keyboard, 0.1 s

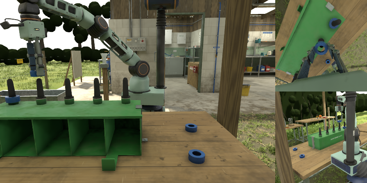R -410 66 736, 0 100 0, -76 0 65, 49. Base. Camera 350, 0 21 98, 100 1 0

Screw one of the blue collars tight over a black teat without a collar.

> f5 w1 x9
